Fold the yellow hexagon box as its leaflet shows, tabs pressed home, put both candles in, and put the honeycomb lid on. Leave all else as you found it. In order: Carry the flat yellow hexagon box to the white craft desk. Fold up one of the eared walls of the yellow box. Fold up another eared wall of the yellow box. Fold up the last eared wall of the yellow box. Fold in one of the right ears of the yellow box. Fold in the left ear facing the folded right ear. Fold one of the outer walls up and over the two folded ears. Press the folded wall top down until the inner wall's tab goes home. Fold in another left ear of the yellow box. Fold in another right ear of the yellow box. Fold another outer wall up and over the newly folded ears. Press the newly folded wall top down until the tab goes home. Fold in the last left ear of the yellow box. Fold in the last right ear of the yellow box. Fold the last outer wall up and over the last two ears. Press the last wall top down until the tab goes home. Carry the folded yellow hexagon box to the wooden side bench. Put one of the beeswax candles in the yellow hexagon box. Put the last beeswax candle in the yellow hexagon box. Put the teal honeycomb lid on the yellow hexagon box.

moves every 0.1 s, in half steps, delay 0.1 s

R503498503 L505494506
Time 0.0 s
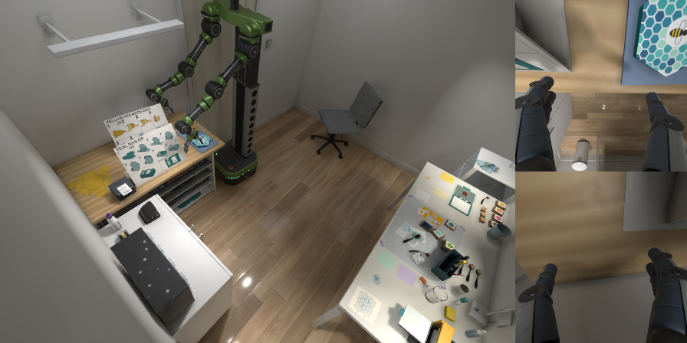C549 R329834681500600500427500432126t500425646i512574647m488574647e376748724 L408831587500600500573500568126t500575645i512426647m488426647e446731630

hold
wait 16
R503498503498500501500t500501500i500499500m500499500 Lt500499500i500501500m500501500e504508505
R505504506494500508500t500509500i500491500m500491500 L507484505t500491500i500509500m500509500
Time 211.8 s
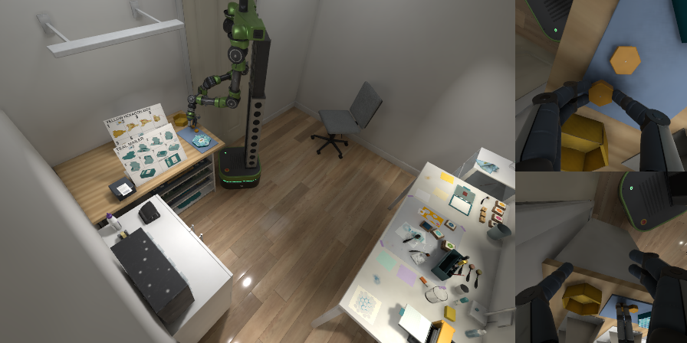C549 R399830733487598488594509468080t500450645i512548647m488548646e486768792 L389846667502600505469505405028t500523645i512478647m488477647e476772665

L503480500
L498462504500504500500
L477448520502518499500
L453444538503534497500
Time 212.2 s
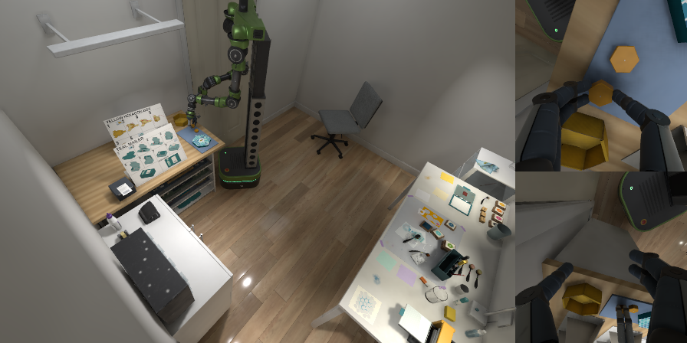C549 R399830733487598488594509468080t500450645i512548647m488548646e486768792 L389843667502600505469505405028t500523645i512478647m488477646e477772665

L429452556505550496500
L414466569505562496500
L409480575503568500500
L409490575501568502500
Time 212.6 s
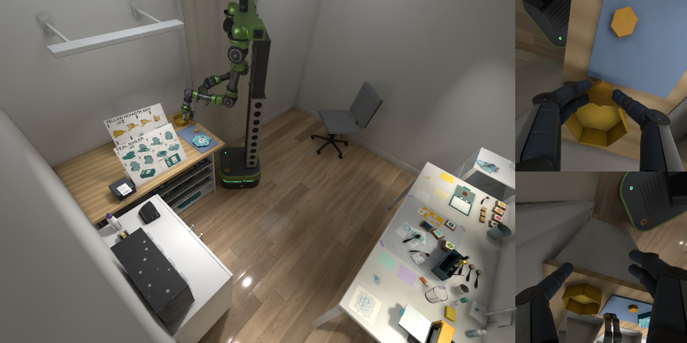C549 R399830733487598488594509468080t500450645i512548647m488548646e486768792 L378835675505600506445508417028t500523645i512478647m488477646e468771667

L416502572500562506500
L424510562500556506500
L445518547500542506500
L464520531498528504500
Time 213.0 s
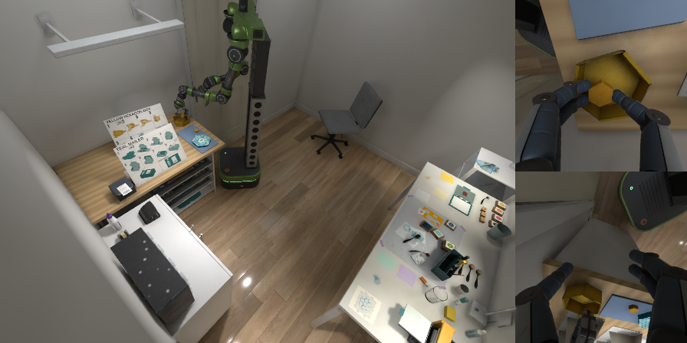C549 R399830733487598488594509468080t500450645i512548647m488548646e486768792 L362835688506600504417507445028t500523645i512478647m488477646e456768672

L485516516
L494506505500506503500
hold
hold
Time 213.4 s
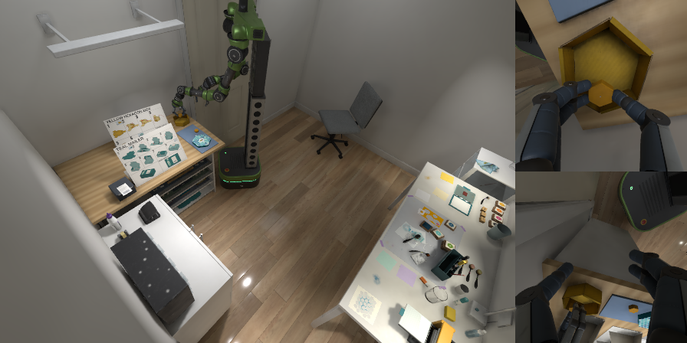C549 R399830733487598488594509468080t500450645i512548647m488548646e486768792 L357838692505600502411505456028t500523645i512478647m488477646e451766674

hold
L503500500
hold
L503508497500498500500
